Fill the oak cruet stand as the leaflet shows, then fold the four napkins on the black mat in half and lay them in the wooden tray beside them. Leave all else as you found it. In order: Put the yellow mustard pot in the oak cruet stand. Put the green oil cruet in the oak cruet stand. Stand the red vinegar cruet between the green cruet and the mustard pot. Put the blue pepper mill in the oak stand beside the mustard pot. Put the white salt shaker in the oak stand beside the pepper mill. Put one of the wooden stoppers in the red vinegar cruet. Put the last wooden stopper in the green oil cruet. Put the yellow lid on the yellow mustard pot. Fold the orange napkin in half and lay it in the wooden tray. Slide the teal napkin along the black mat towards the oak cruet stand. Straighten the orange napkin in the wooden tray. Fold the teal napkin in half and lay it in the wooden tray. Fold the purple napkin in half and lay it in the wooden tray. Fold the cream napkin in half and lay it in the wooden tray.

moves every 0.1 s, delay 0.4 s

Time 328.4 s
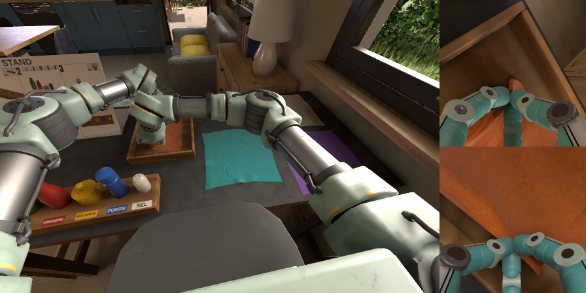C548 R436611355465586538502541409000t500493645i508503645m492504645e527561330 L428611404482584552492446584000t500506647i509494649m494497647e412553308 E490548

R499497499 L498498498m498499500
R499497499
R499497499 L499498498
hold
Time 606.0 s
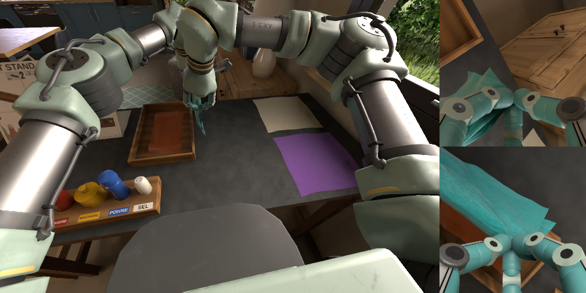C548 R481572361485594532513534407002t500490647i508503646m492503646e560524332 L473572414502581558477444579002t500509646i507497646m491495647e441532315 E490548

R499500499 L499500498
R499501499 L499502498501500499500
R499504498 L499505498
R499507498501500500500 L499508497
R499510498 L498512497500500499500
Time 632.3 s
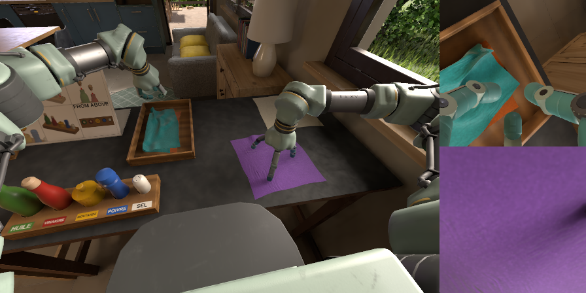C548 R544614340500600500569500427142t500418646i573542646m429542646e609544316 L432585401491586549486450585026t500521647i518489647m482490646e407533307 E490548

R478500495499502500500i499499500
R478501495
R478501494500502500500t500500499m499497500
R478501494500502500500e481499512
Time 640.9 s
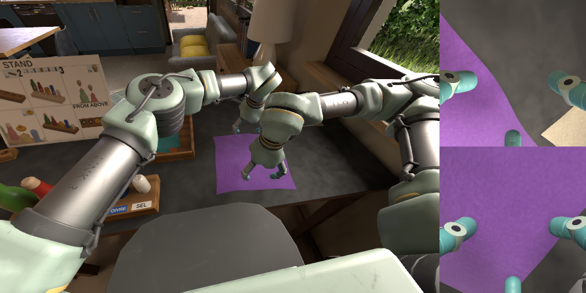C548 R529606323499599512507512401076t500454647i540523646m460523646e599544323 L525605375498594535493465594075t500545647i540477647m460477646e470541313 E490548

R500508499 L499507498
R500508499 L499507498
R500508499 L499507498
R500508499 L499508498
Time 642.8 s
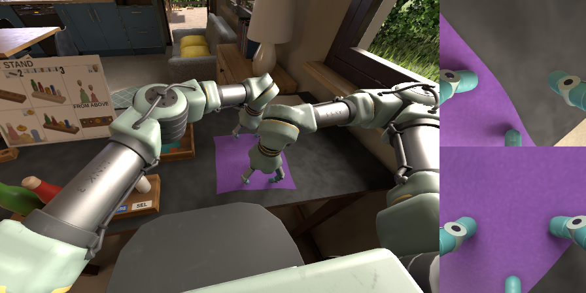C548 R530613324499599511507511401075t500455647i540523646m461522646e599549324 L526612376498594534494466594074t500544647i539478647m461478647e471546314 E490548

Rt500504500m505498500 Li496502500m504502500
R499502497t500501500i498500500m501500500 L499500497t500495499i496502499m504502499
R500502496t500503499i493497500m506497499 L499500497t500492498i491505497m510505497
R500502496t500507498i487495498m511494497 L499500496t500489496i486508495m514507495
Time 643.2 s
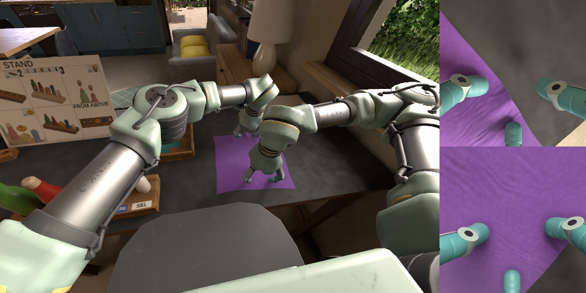C548 R530613323500599512507512401058t500467647i538521646m469517647e599549324 L526612375498594534494466594049t500533647i528484647m472484647e470546314 E490548

R500502496t500511497i482493497m516492495 Lt500502501i501499501m499499501
Rt500510497i483493497 L499499497
R498501497t500508498i486494497m509495497 L499499497
Rt500491503i499501503m491505504
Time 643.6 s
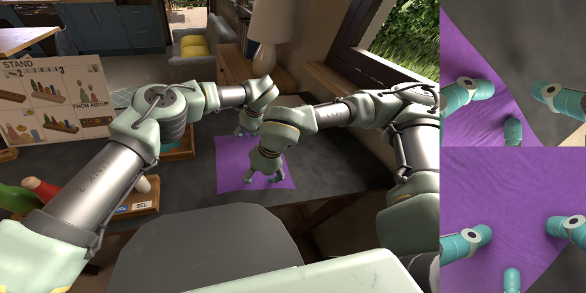C548 R530613322500599512507512401051t500472646i538518646m473515646e599549323 L526613374497594534494466594031t500524645i520489644m480489644e470546314 E490548

R499499497 Li503498501m496498501
L499499497i504497501m496497501
Ri505504503m493504502
Ri506505503m494504502 Li504497501m496497501
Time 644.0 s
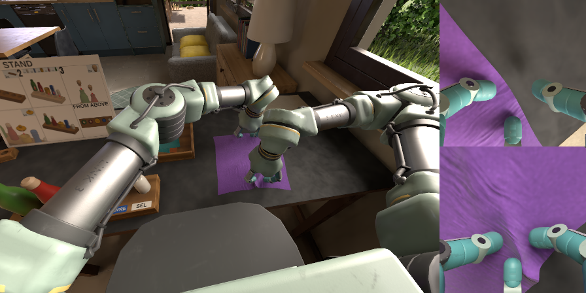C548 R530614322500599512507512401025t500480644i521512643m485509642e599550323 L525613374498594534494465594039t500529647i523487646m477487646e469546314 E490548

Ri507505503m493504502 Lm497497501
Ri507506503m493504502 Li503497501m497496501
Ri508506503m493505503
Ri509507503 Li503497502
Rt500505500i501502502m499501502 L500500498t500504500i507494502m493494502
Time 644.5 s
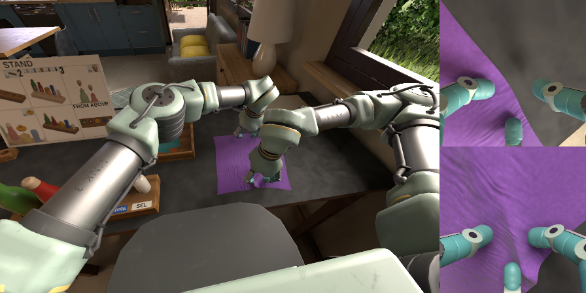C548 R530613322499599512507512401039t500470647i522512646m477513645e599549323 L525612374498594534494465594042t500530647i525486646m475486646e469546314 E490548

R500501497t500511500i498499501m502499501 L500500499t500513500i516489501m484489501
R499502496t500506500i497499501m503498501 L501500499t500515500i521486500m479486500
R498502497t500506499i496499500m504498500 L501500500i522486499m478486499
R498502497t500503500i495499500m505499500 L502501500i519488499m482488499
R497502497i494500500m505499500 Li514490499m486491499
Rt500499500i498502500m503500500 L501502500t500501500
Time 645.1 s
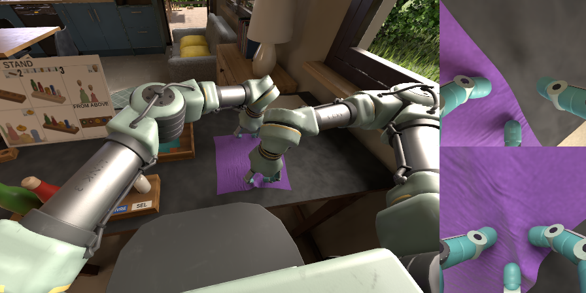C548 R530613322499599512507512401033t500478647i522511647m477512647e599549324 L526612374498594535494465594061t500540647i533481647m467481646e470545314 E490548

R496502497t500504498i492499498m506499498 L501501500i506494500m493495500
Rt500508497i487497496m510496496 L501501500500500499500i504496501m495496501
R497501498t500512495i482494493m514494493 L501501500i502497501m497498501
Rm511494495 L502501501i500498501m499499502
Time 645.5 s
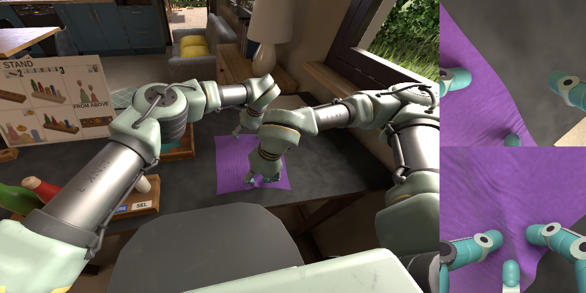C548 R530613321500599512507512401028t500481647i523508647m480510647e598549324 L526612375498594534494465594084t500545647i546474645m455474645e471546314 E490548

Rt500493503i504504503m495503504 L502501501i498499501m500500501
L502501501i496500501m501502501e504512499
R499499499t500490504i509506505m490506505 L501501501i494502501m502503501e503514500
Rt500497501m494503502 Li492503501m503504501
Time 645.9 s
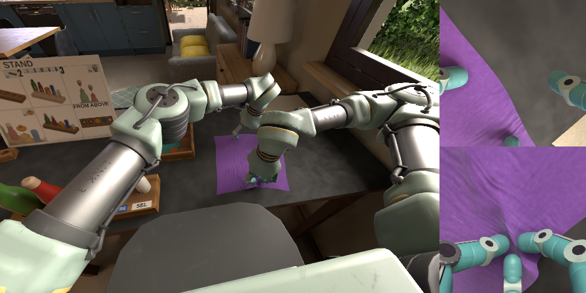C548 R529614321500599512507512401003t500491642i508504641m492505641e597550325 L527611375498594534494466594087t500545647i548472646m454472646e472546313 E490548

Rm495503502 Li490504501m504504501
Ri504503502m495503502 L500501500i489505501m504504501
Ri505503502 Li490505500m504504500
Rm495503502 Li491504500m504504500
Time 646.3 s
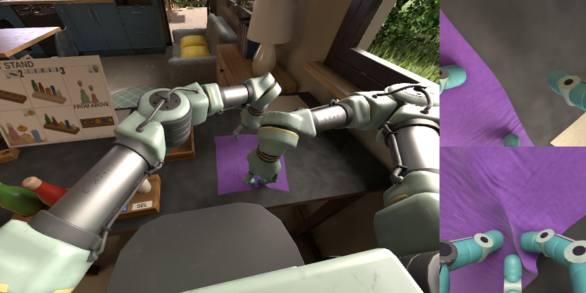C548 R529614321499599512507512401019t500480647i514508645m486508646e597550325 L527612375498594534494466594086t500545647i548472647m456473647e473548313 E490548

Ri506503503m494503503 Li494503499m504504499
Li500501500
Ri506504503m494504503 Li502500500
Ri507504503m493504503 Li503499500m500499500
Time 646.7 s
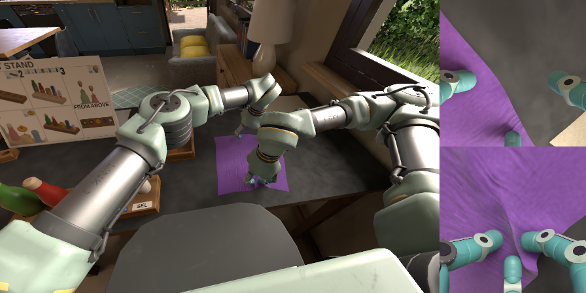C548 R529614321499599512507512401019t500481647i515509645m485509646e597550325 L528612375498594534494466594075t500545647i537477647m459476647e472549313 E490548

Li504499500
Ri507504503e501502501 Li505499500m499498500e502508499
L499500499e503513500
Ri508504503m492504502 Li504498500e501516499
R500501498m493504502
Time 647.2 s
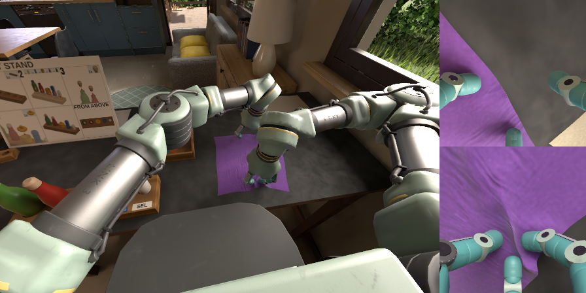C548 R529614321499599512507512401020t500481647i515509646m485509646e597550325 L528612376498594534493466594072t500546647i536478646m461479647e472549313 E490548

hold
Lm499499500
Li502498501
hold
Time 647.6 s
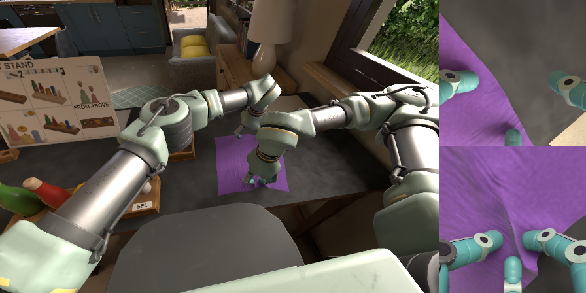C548 R528614321499599512507512401023t500481647i516509646m483510647e597550325 L528613376498594534493466594074t500546647i539478646m461478647e472553313 E490548

Rm495503502 Lt500499500i501499501m500499500
Ri507504503 L498500498t500491500i493504501m508504500
L497500497t500488500i490505500m510506500
Rm496502502 L497501497t500488500i489505500m510506500
L497501497t500489500i489505500m510506500
L496500497t500494500i495502500m504502500
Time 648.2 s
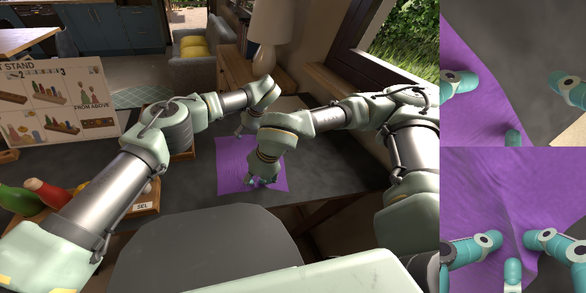C548 R529615321499599512507512401023t500481647i516510646m482510647e597551325 L528613376498594534493466594074t500545647i539478646m461478646e472554313 E490548

Ri507504503 L496500497500500500500t500496500i495502500m504502500
L496500497i495502500m503501500
Rm497502502 L496500497t500496499i496502499m504502499
L495499497t500492497i492504497m509505497
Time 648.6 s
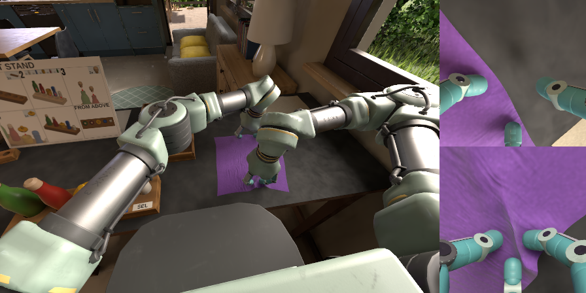C548 R529615321499599512507512401023t500481647i517510647m482510647e597551325 L527613375498594534493466594048t500530647i530484647m472484647e471554314 E490548

L495499497t500500499i498500500m501500500
L495499497500499500500t500503501
L495499496
Rm497501501 L496499496t500502501
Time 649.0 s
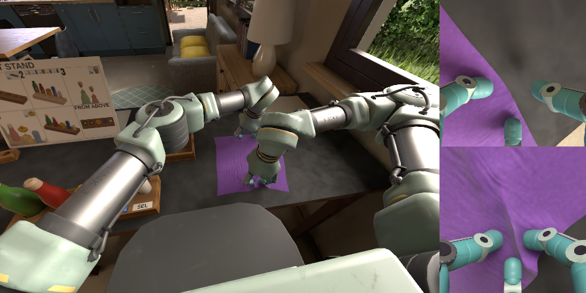C548 R529615321499599512507512401023t500481647i517510647m482510647e597551325 L526614374498594534494466594039t500527646i525486646m476486646e469554314 E490548

Ri507503502
hold
Rm498501501 L498499498i501499501m499499501
hold
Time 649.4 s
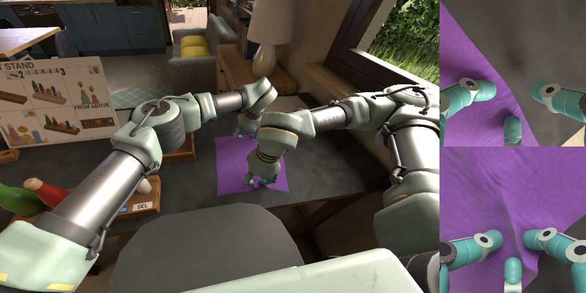C548 R529615321499599512507512401023t500481647i517510647m483510647e598551324 L525614374498594534493466594038t500528647i523487646m477487646e467554315 E490548

Li502499501m499498501
hold
Ri506503502
Rt500505500i498499501m504498500 Lt500505500i507496501m495495500
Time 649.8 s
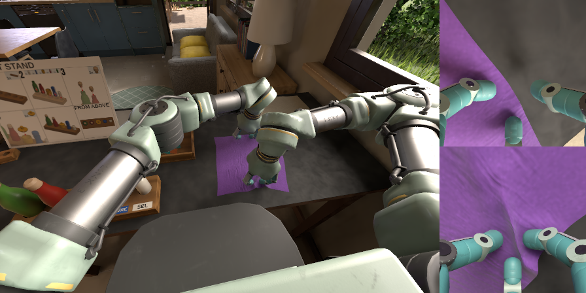C548 R529615321499599512507512401023t500481647i517510647m483510647e597551325 L524614373497594534493466594038t500528647i523487646m476487647e466554315 E490548

R500501497i496498500m505497500 L500499500t500513500i516491501m487489500
Rt500505500i495498500 L501499500t500518500i524486500m479485499
R499501496t500503500i494498500m506498500 L503499501i524486499m478485499
R499501496t500504499i494498498m505498498 L504500501i521487499m481487499
R498500496t500508497i489495495m510495495 L504501501i516489498m486490499
R498500496t500501500i497500500m501500500 L503501501m489493499
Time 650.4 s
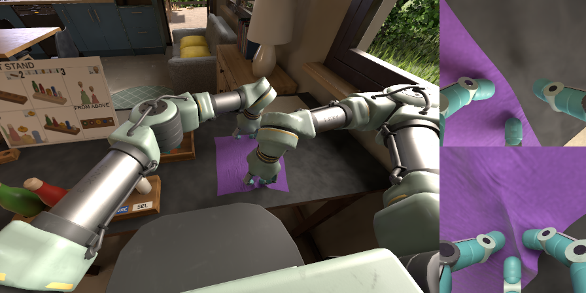C548 R529615320499599512507512401018t500485647i516508647m485508647e598551325 L524614374497594534493466594052t500536647i529484647m471483646e467554315 E490548

Rt500498501i500501501 L503501501i507494499m491495500
R499498497i501502502 L504501500501501499500i503496501m493497501
Ri501502501 L505500500i500498501m495499501
Rm498501501 L505500501i497500502m497500502
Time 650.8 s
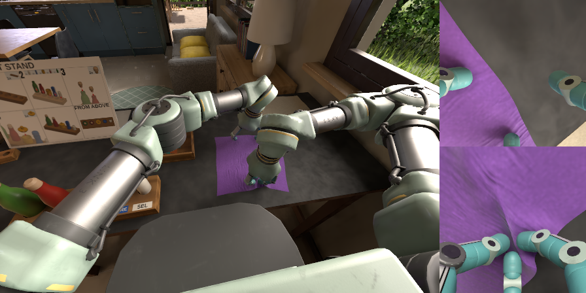C548 R528615320499599512507512401003t500491645i509505645m492504645e597551325 L525613375497594534493466594085t500546647i547474645m456473645e469553314 E490548

L505501501i494501502m500501502
Rm499501500 L504501501i491503502m502502502
L503501501i488504501m502504501
Ri501501501 L502501501i488504501m502505501
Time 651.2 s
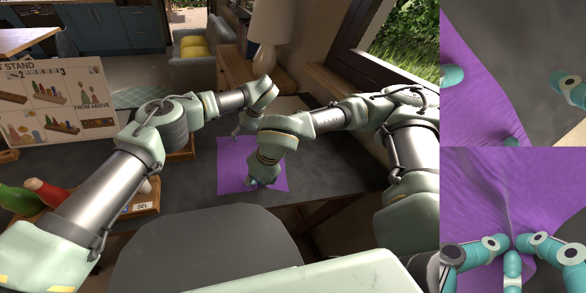C548 R528615319499599512507512401008t500488647i510506646m490506647e597551325 L526613375498594534493466594092t500546647i552471645m452471645e470553314 E490548

L501501501i488504500m502505500
Li491503500m503505500
Li491504500m503503500
Ri502501501 Li493503500m503501500
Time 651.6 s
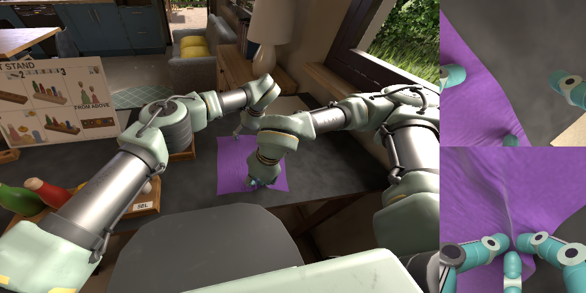C548 R528615319499599512507512401009t500488647i510506646m489506647e597551325 L527613376498594534494466594086t500546647i547473647m455472647e472553314 E490548

hold
hold
Li499500500
Ri495497498m505497499 Lm502499500
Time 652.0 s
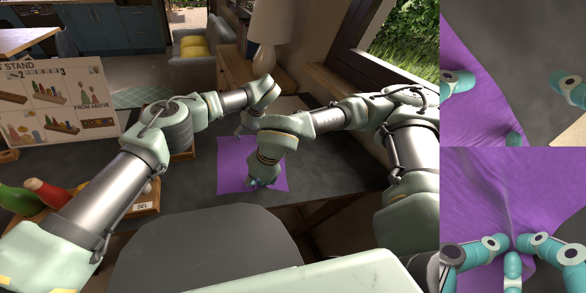C548 R528615319499599512507512401009t500488647i510506647m489507647e597551325 L527613376498594534493466594078t500547647i539476647m458477647e472554313 E490548

Li501500500
Ri495497498m505497498 Lm502499499
Ri496497498m505497498 Li502499500
Li503499500
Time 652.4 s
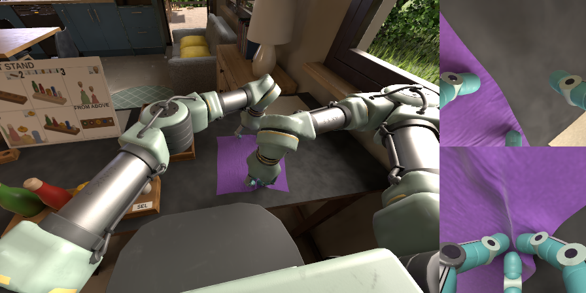C548 R528615319499599512507512401008t500488647i510506647m489506647e597551325 L528613376498594534493466594075t500547647i536478647m459477647e472554313 E490548

hold
Li504499500m499500501
Li505498500
Li505498500
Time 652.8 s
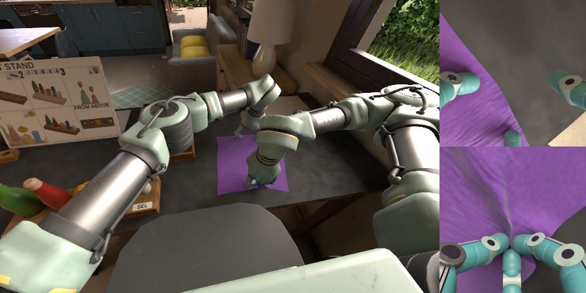C548 R528615319499599512507512401004t500487647i508503646m492503646e597551325 L528613376498594534493466594075t500547647i537478646m461476646e472554313 E490548

Li504498500
Li503498500
Lm498501500
hold
hold
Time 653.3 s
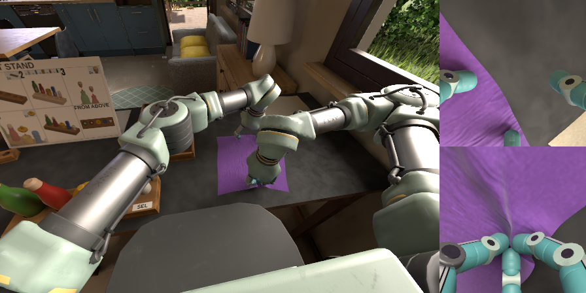C548 R528615319499599512507512401004t500487647i508503646m493503646e597551325 L528613376498594534493466594077t500547647i541477646m460477647e472554313 E490548

Li502499501m499500500
Lm500499500
Le502507499
L498501499
L498501499500500500500
Li502498501e504509499
L498501499
Lm501500500
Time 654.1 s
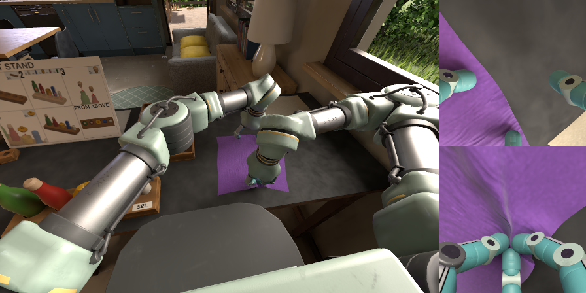C548 R528615319499599512507512401004t500487647i508503646m493503646e597551325 L528613376498594534493466594078t500547647i541477646m459477647e472554313 E490548

hold
hold
hold
L497501498t500492500i493503500m508504500
